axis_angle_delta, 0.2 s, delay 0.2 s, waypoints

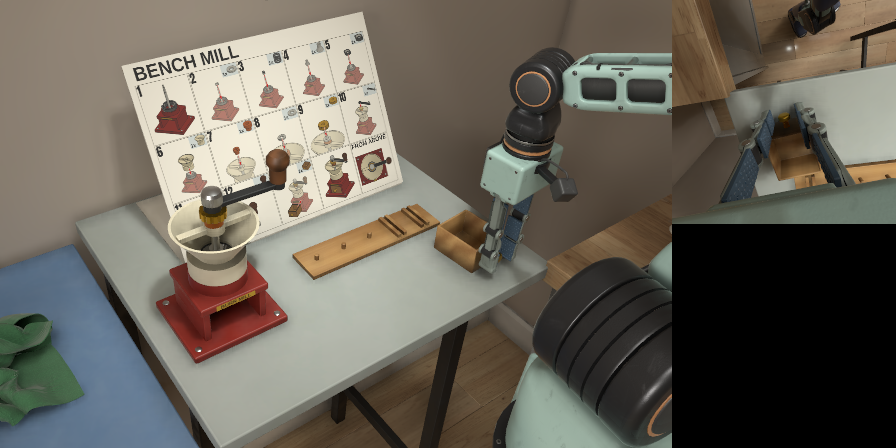R 198 -387 37, 0 0 -100, 35 94 0, 34. Base. Camera 82 413 679, 34 -71 -62, -88 -47 5

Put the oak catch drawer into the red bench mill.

position: 0.0 0.0 0.0; rotation: -0.06 -0.08 -0.99 0.6; gripper: 0.9
base: 0.0 0.0 0.0
